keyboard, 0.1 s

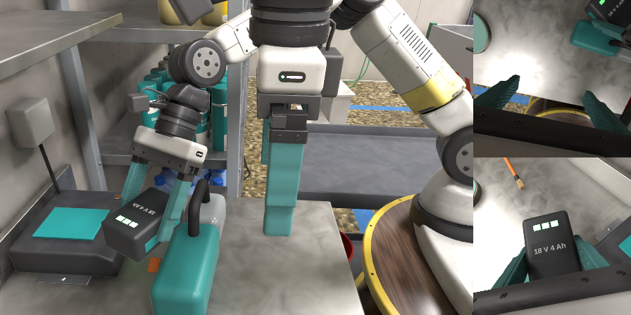R -136 360 407, -29 82 -49, -86 0 51, 72. L 43 201 292, 0 100 0, 5 0 100, 110. Camera 537, 1 50 86, 100 -2 0

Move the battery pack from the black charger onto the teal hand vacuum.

R> d10 r5 s2 q4 x10
